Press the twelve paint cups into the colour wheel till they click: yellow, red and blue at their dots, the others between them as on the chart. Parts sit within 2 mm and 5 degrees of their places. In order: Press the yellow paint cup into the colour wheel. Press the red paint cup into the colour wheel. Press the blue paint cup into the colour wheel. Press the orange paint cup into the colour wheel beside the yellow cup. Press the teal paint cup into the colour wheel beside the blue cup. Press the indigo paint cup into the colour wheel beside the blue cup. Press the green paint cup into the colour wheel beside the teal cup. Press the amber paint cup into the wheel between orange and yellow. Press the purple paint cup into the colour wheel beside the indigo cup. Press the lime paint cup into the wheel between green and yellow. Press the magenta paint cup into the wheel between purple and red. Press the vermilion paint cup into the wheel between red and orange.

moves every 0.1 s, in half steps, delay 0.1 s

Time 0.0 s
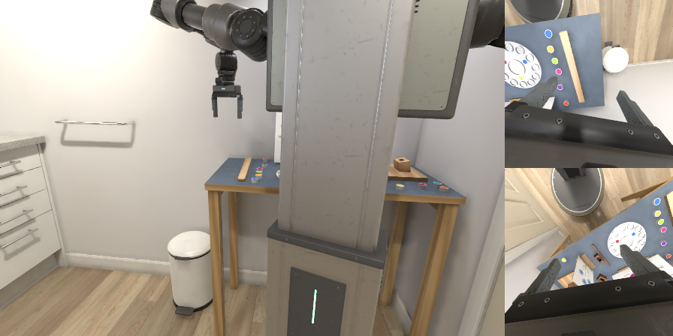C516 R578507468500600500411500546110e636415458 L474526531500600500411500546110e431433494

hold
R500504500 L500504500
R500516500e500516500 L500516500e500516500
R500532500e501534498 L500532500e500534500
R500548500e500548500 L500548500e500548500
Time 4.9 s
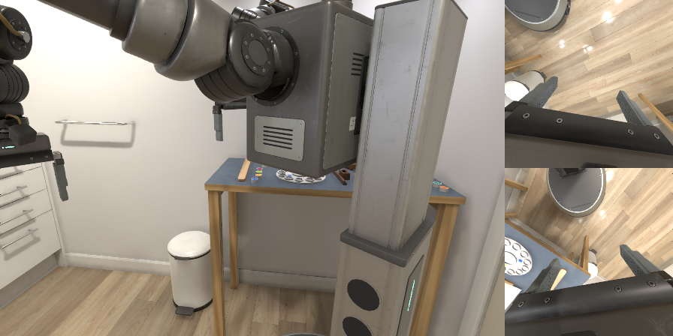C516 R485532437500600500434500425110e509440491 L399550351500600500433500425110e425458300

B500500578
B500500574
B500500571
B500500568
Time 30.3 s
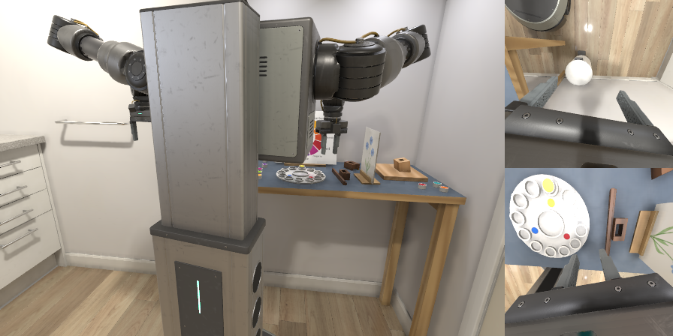C516 R580556501500600501598500518038e621463462 L388550526500600500405500532110e353457482

R562460412
R570466416
R577474419
R584486427
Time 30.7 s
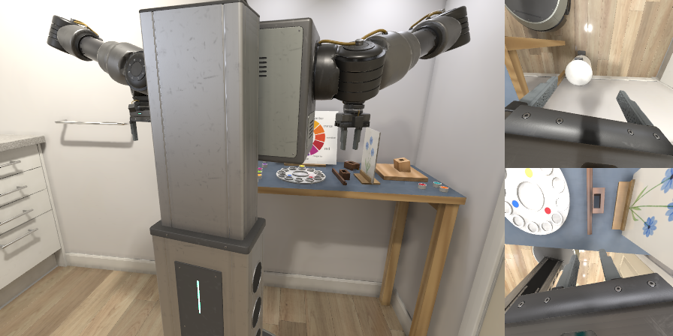C516 R594549484500600501598500518038e634459442 L388550526500600500405500532110e353457482

R590498437e546512405
R598514454e539522415
R603528472e531530431
R602540487
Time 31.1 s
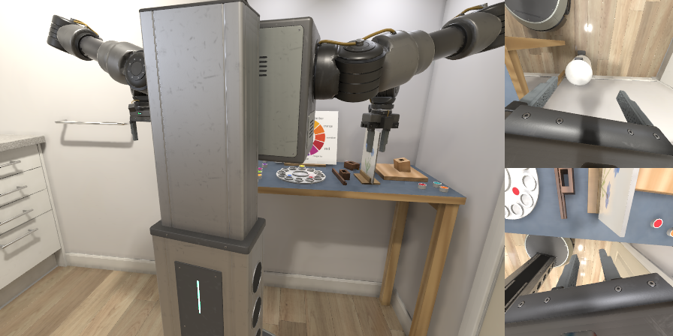C516 R614551474499600500598500518038e643464424 L388550526500600500405500532110e353457482

R602546501
R600550509
R599552515
R598554519501502498500 L502500501
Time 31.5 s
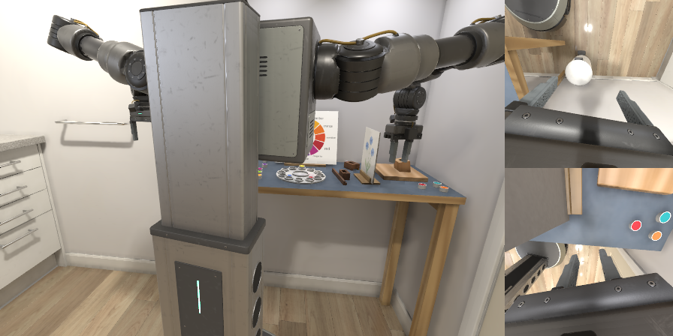C516 R634561476499600500598501518038e646471420 L388550526500600500405500532110e353457482

R596556522
R589556523
R580554523 L498500499
R566548523
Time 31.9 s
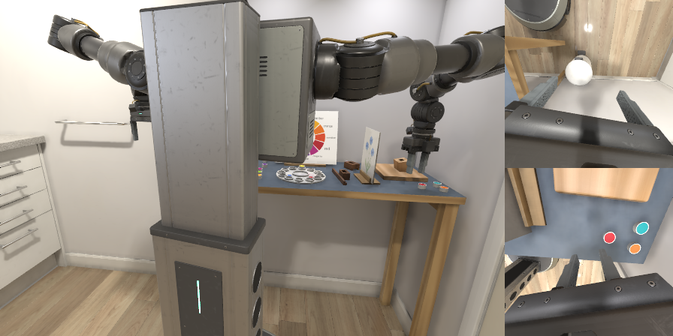C516 R653572480499600500599501517038e645477425 L389550526500600500405500532110e353457482

R550542520e494538530
R533540514e498544519
R517538506e496534513
R507528503
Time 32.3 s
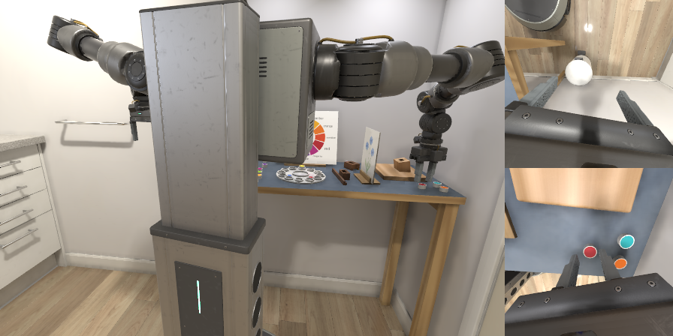C516 R661581483500600500599500517038e644485430 L389550526500600500405500532110e353457482

R501518503
R499508502
R497504501
hold
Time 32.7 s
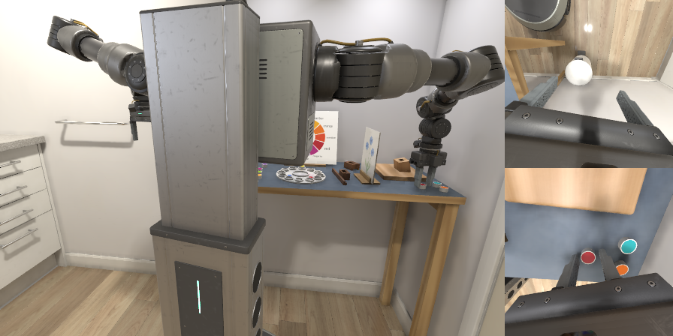C516 R661583483500600500599500517038e644486431 L388550526500600500405500532110e353458482

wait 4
R500500500500500500476
hold
hold
hold
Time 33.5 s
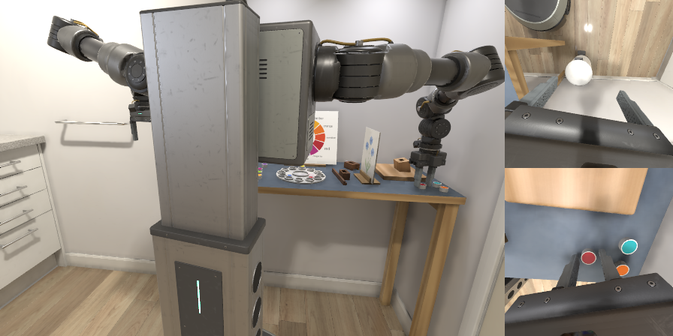C516 R661583483500600500599500517026e644486431 L388550526500600500405500532110e353458482

hold
hold
R500496500
R498488499
R489476495
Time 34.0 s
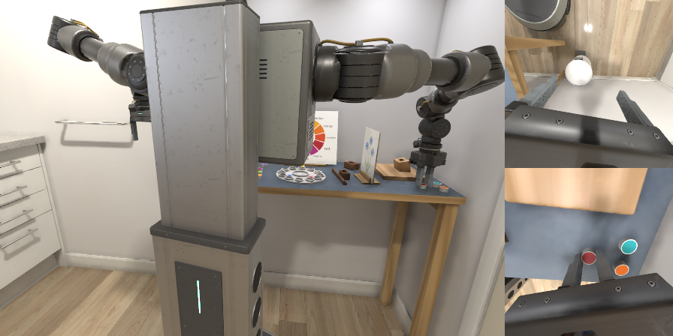C516 R661582483500600500599500517025e644485430 L388550526500600500405500532110e353458482

R475466488500504500500
R454458480500508500500
R435452473499510502500
R423446471500512504500
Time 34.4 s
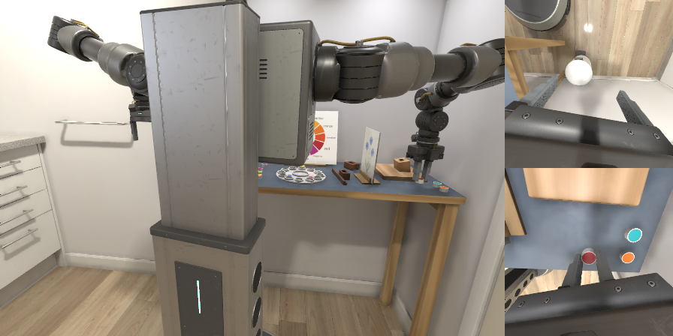C516 R652574479500600501599500513025e646481423 L388550526500600500405500532110e353458482

R413444473502516505500
R408444475501518507500
R408446480503518508500e501476476
R404448487502520510500e497464488
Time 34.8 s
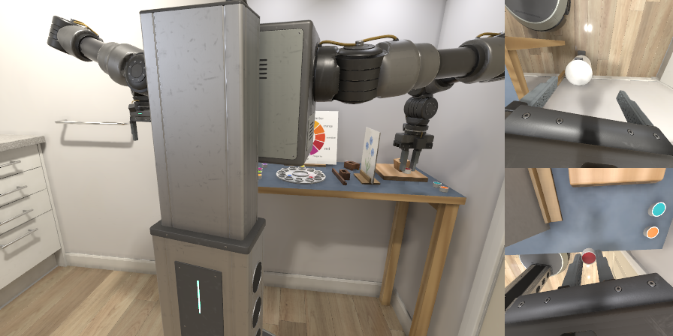C516 R634563474497600503600503501025e647477415 L388550526500600500405500532110e353458482

R401452494502522510500e495466502
R397458501500522509500e490470520
R397466510499520506500
R395476520498520504500
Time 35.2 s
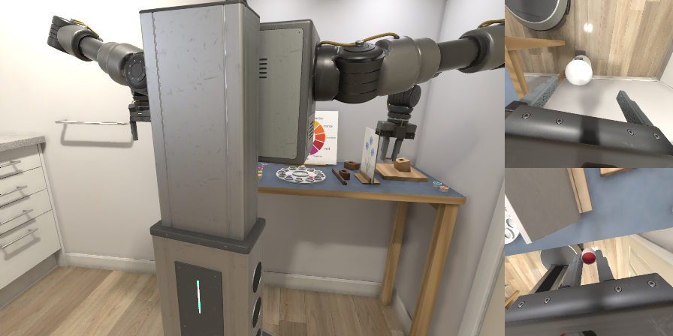C516 R614554474493600505599508486025e646471418 L388550526500600500405500532110e353458482

R397488530496522503500
R401504539496522500500
R408518549495522497500
R414530554495520496500e442496619
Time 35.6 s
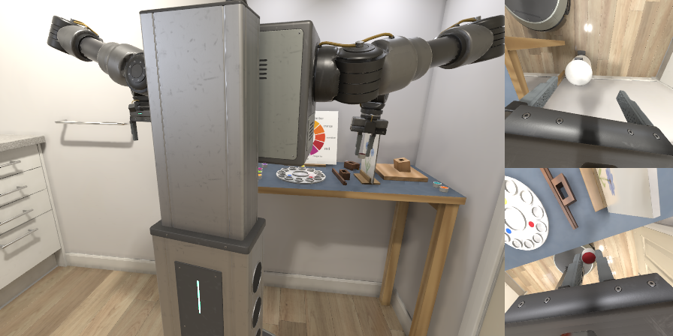C516 R593554481494600503595507470025e639468437 L388550526500600500405500532110e353458482

R420540559496520494500e433502619
R426546560496518494500
R431552560498518495500
R437552556497516496500
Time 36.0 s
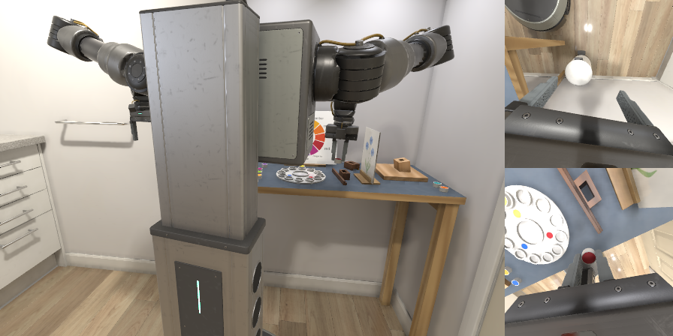C516 R577563493499600500591501458025e624470460 L388550526500600500405500532110e353458482

R449550551499512497500
R460544541501510498500
R472538531
R481530520502504501500
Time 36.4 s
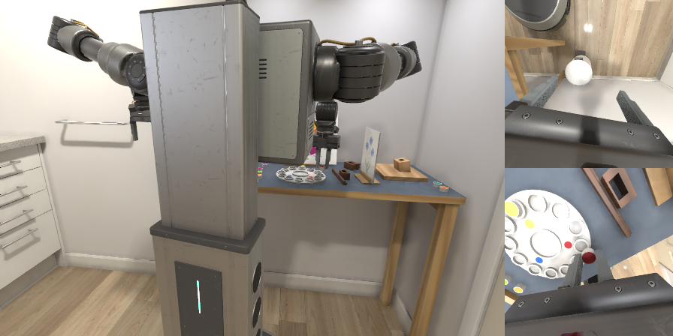C516 R568573501500600500587500451025e614478471 L388550526500600500405500532110e353458482

R489522513500504500500
R496512505
R499504502
hold
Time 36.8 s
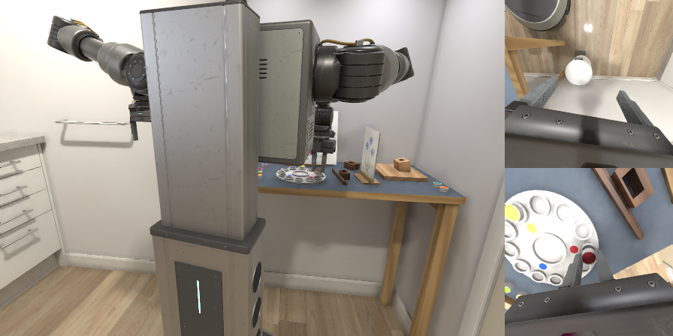C516 R567576503500600500586500449025e612480473 L388550526500600500405500532110e353458482

hold
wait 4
R500508500
R500514500
R501516498
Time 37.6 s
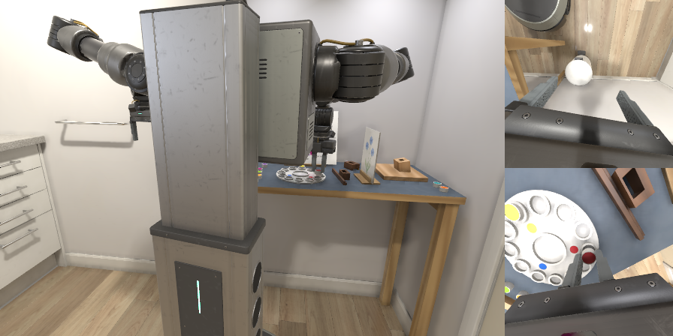C516 R567577503500600500586500449025e612481474 L388550526500600500405500532110e353458482

R500512500
R500512500
R500512500
R501514498
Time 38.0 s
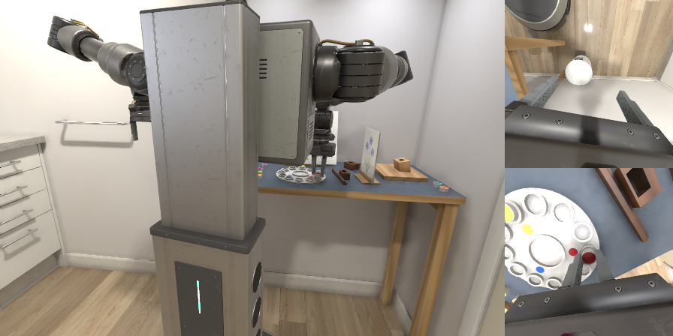C516 R567580503500600500586500450025e612483474 L388550526500600500405500532110e353458482

R500518500
R500520500
R500524500
hold
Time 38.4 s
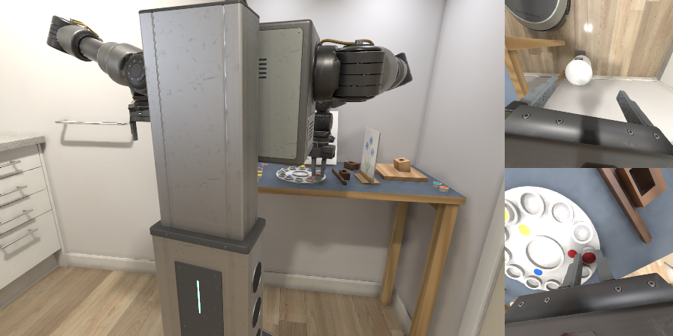C516 R567582503500600500586500449025e612485474 L388550525500600500405500532110e353458482

hold
R503510499
R503502499
R503500499
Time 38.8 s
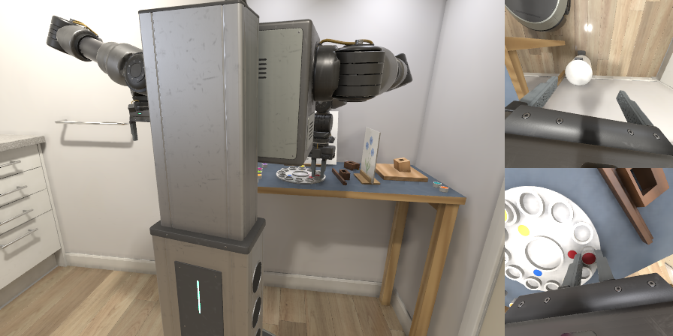C516 R567582503500600500586500449025e612485474 L388550525500600500405500532110e353458482

hold
hold
R503500499500500500500 L502500501
L502500501
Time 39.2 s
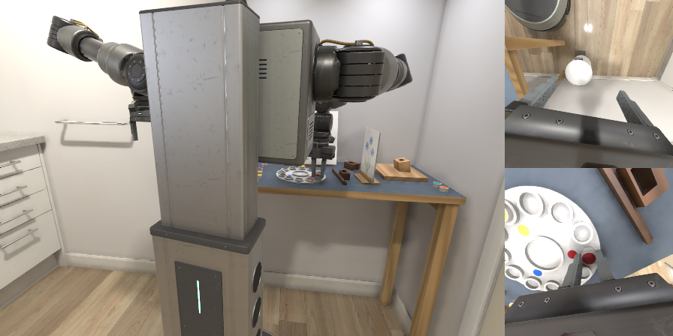C516 R567582503500600500586500449025e612485474 L388550526500600500405500532110e353458482

hold
R503500499500500500513
hold
hold
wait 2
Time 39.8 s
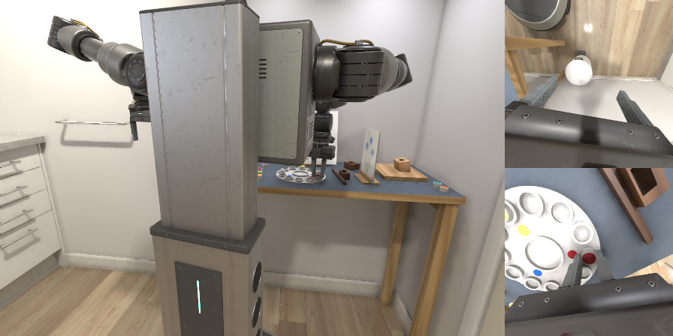C516 R567582503500600500586500449030e612485474 L388550526500600500405500532110e353458482

hold
R497494501e500488500
R497484501 L498500499
R489470499
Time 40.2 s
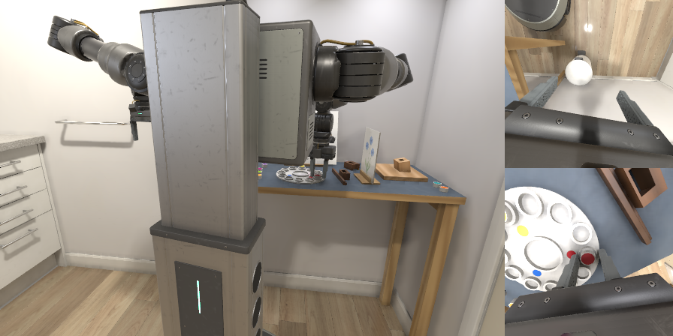C516 R567581503500600500586500449038e612483474 L389550526500600500405500532110e353458482

R475458497
R449456495
R422458496
R402470492
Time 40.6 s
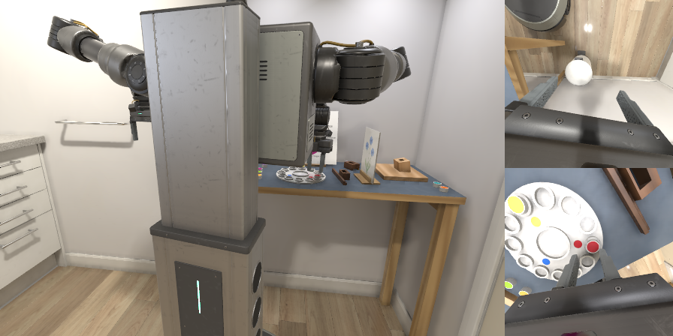C516 R560573502500600500586500449038e606477477 L389550526500600500405500532110e353458482

R393488491
R390504489e410504548
R391516487e409512545
R393520488e407518540 L502500501
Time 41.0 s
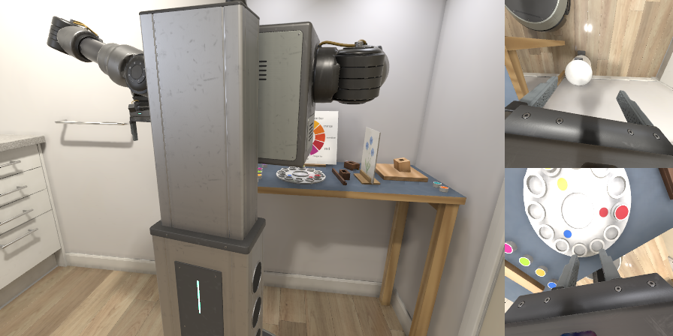C516 R538571500500600500586500449038e588478486 L388550526500600500405500532110e353458482

R393520488e404516533
R397518492e400500527
R403516493e399498520
R419512494e416500513
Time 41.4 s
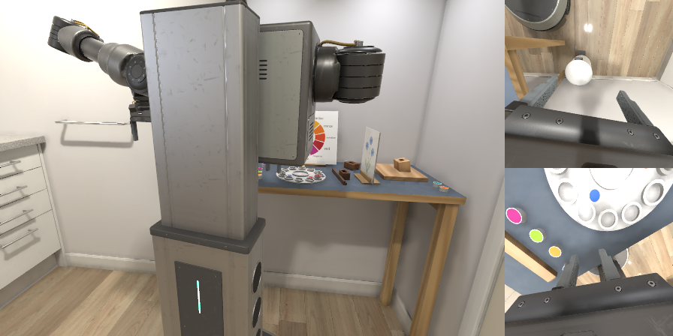C516 R516575498500600500586500449038e568479492 L388550526500600500405500532110e353457482

R434516495e434510508 L501500498
R454520498e455520505 L501498498
R474528499
R489528499
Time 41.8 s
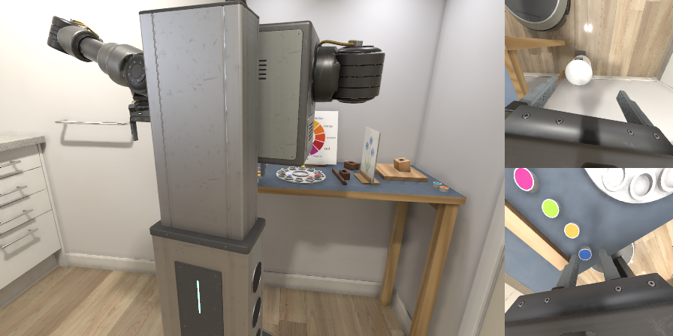C516 R503579497500600500586500449038e557483493 L388550526500600500405500532110e353458482

R498522499e497526501
R501516498e505522503
Re504516500
hold
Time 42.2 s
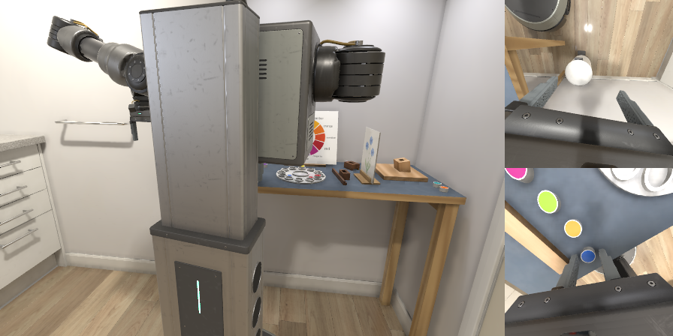C516 R503583496500600500586500449038e557487493 L388550526500600500405500532110e353457482

hold
hold
hold
R500500500
hold
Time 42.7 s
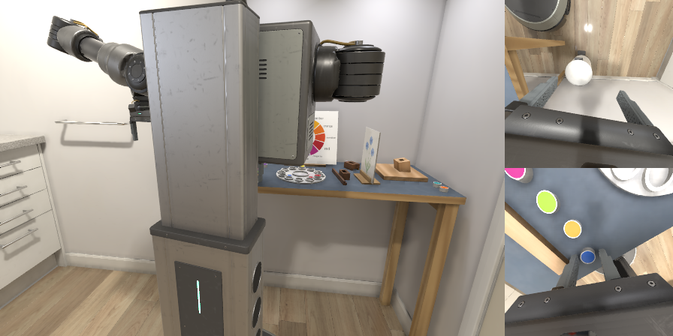C516 R503583496500600500586500449038e557487493 L388550526500600500405500532110e353458482

hold
R500500500500500500476
hold
hold
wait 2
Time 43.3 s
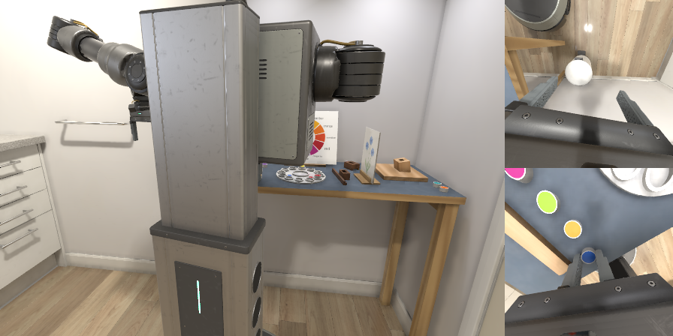C516 R503583496500600500586500449025e557487493 L388550526500600500405500532110e353458482

hold
R500498500
R500492500
R504482502500498500500
R515470505500494500500
R530464512500488500500
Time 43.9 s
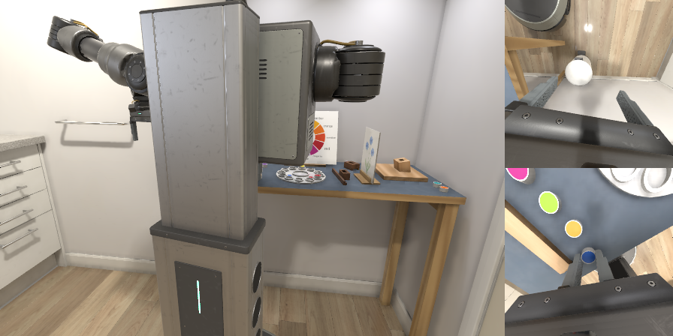C516 R503581497500600500587500450025e558485493 L388550526500600500405500532110e353458482

R551460523500480500500
R567462530500474500500
R578472536500470500500
R580486537500470500500
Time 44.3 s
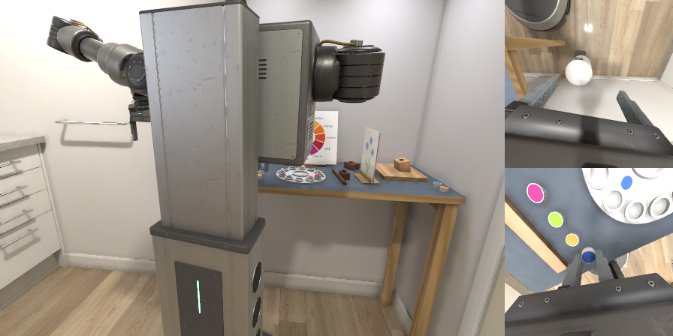C516 R514573502500600500593500464025e570477491 L388550526500600500405500532110e353458482

R574498536500472500500
R566504530500478500500
R551510523500484500500
R536516517500488500500e521500494
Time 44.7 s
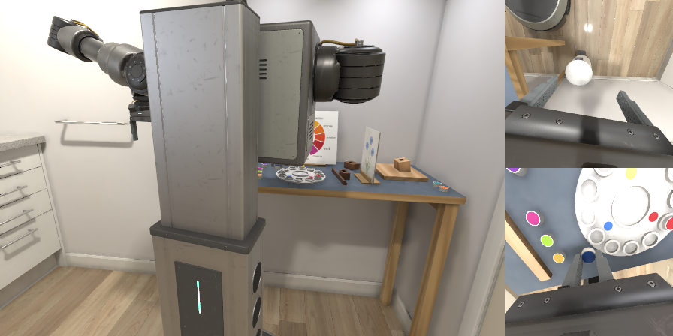C516 R529573509500600500598500482025e580476489 L388550526500600500405500532110e353458482

R520518510
R509514504501496498500
R502508501
hold
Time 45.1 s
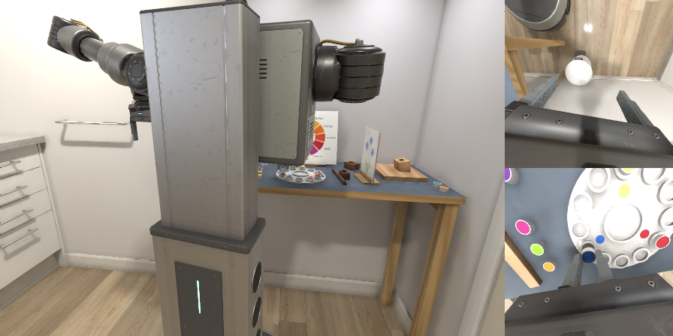C516 R532576511500600500599500487025e581477489 L388550526500600500405500532110e353458482

hold
hold
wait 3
R500506500
R500512500
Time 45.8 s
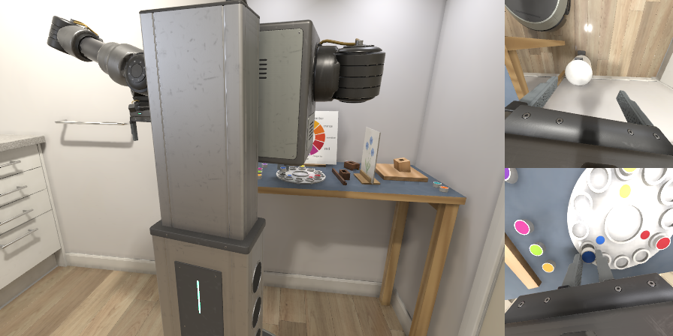C516 R532576511500600500599500487025e581477489 L388550526500600500405500532110e353458482

R500516500
R500512500
R500510500
R500510500
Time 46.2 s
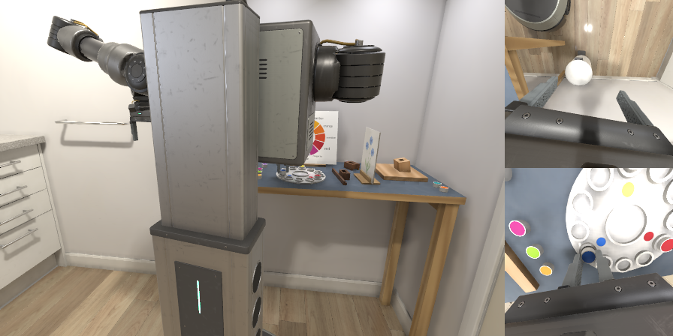C516 R532579511500600500599500487025e580479489 L388550526500600500405500532110e353458482

R500516500
R502520501
R501522498499500502500
R501520498
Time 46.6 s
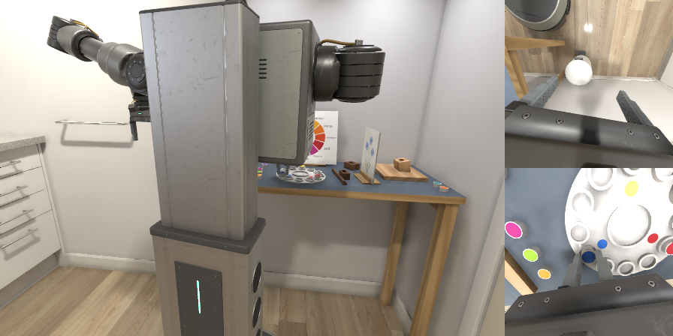C516 R532581511500600500599500487025e580481489 L388550525500600500405500532110e353458482

R501520498
hold
R503508499
R503500499
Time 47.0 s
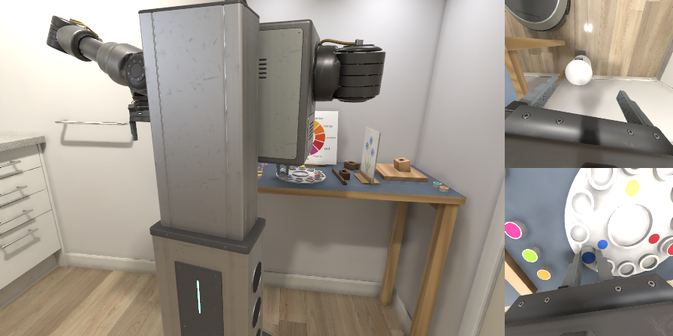C516 R532582511500600500599500487025e581482489 L388550525500600500405500532110e353458482

R503498499
hold
hold
L502498501
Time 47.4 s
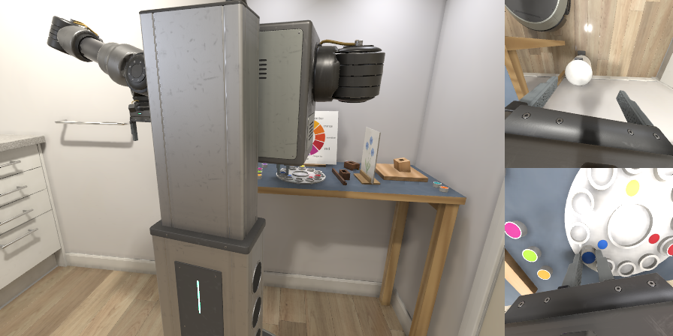C516 R532582511500600500599500487025e581482489 L388550526500600500405500532110e353458482

hold
hold
R503498499500500500513 L501500498
hold
hold
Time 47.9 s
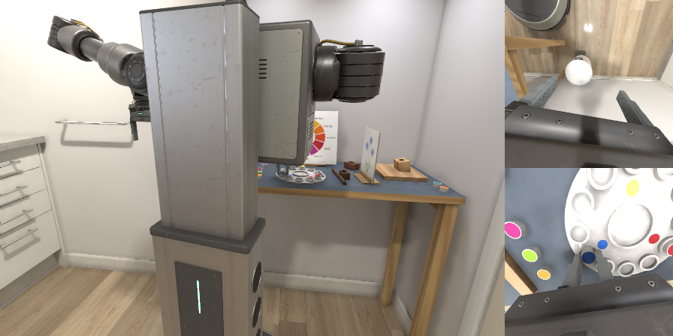C516 R532582511500600500599500487025e581482489 L388550526500600500405500532110e353458482

hold
hold
hold
R498494499
R500486500
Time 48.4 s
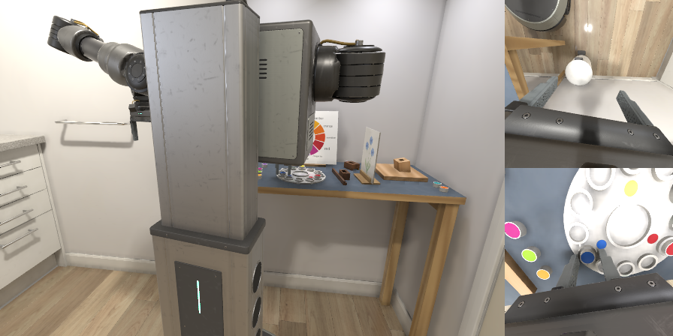C516 R532582511500600500599500487038e581481489 L389550526500600500405500532110e353458482

R508478493500502500500
R522474482503506499500
R542472465505512498500
R562472450505518498500
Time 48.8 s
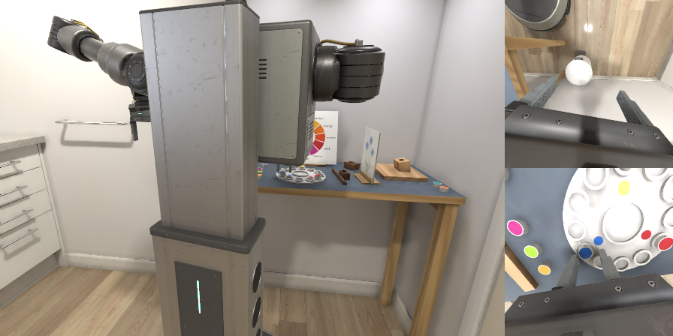C516 R535577509500600501599500484038e586477487 L388550526500600500405500532110e353458482

R578476440505524498500e579474461 L501498498
R587480435507526499500e585474452
R591482435508528497500
R595486437509530495500
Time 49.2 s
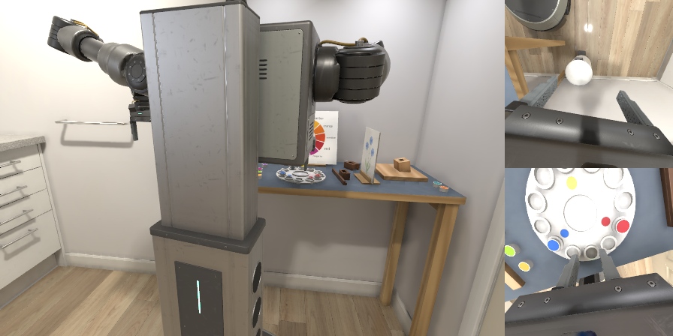C516 R552572497502600506595501467038e604472478 L388550526500600500405500532110e353457482

R596492440509532495500
R599496442510534494500
R600500444508536493500
R600502449508536493500e561496434
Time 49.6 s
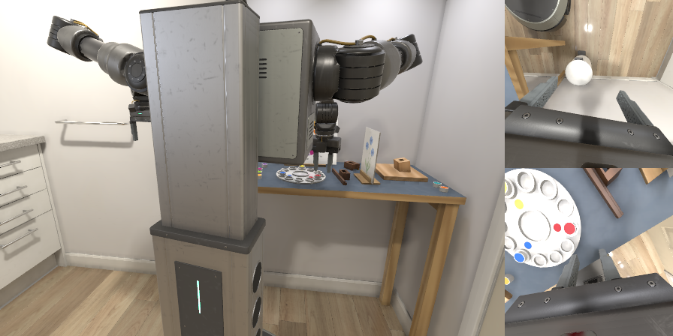C516 R572570485507599513584501446038e620472465 L388550526500600500405500532110e353458482

R603504452509536491500
R605504453509538491500
R605504458507538490500
R608506461507538490500
